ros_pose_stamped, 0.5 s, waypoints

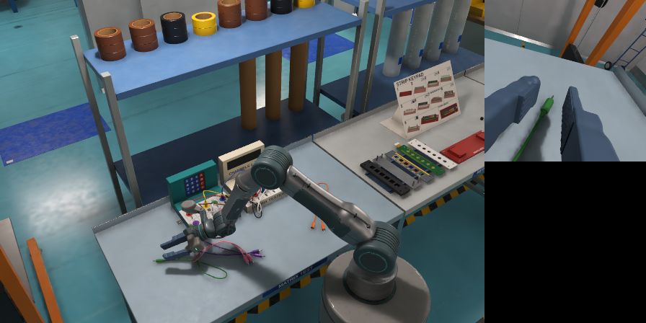R 603 477 65, 42 83 -37, 91 -38 17, 32. Base. Camera -483 817 1347, 65 -42 -63, -56 -82 -3
pose: {position: {x: 0.6031, y: 0.4771, z: 0.0654}, orientation: {x: -0.664, y: -0.497, z: -0.501, w: 0.248}}
gripper: {position: 0.0321}
base: {forward: 0.0000, left: 0.0000, turn_left: 0.000}

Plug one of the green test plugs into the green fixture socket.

pose: {position: {x: 0.6061, y: 0.4818, z: 0.0544}, orientation: {x: -0.665, y: -0.496, z: -0.501, w: 0.246}}
base: {forward: 0.0000, left: 0.0002, turn_left: 0.000}
